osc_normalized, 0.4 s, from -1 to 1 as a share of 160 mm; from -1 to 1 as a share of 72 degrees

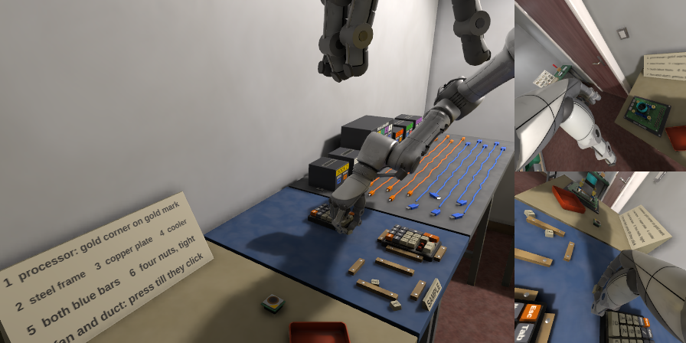R 395 -449 31, 0 0 -100, 98 19 0, 3, tips 17 37 123, 19 65 124, 7 47 74, -10 44 66. L 673 47 521, 0 0 -100, -100 0 0, 104, tips 9 10 133, 25 -112 135, 6 -113 135, -11 -113 131. Base. Camera 874 288 542, -28 -89 -36, -95 32 -4

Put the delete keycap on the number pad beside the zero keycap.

[-0.364, 0.262, 0.110, -0.002, 0.003, 0.226, 1.00, 0.000, 0.000, 0.000, 0.000, 0.000, 0.000, 0.000, 0.000, 0.000, -0.003, 0.003, -0.010, 0.000, 0.000, 0.000, 0.000, 0.000, 0.000, -1.00, 0.000, 0.000, 0.000, 0.000, 0.000, 0.000, 0.000, 0.000, 0.000, 0.000, 0.000, 0.000, 0.000, 0.000, 0.000]
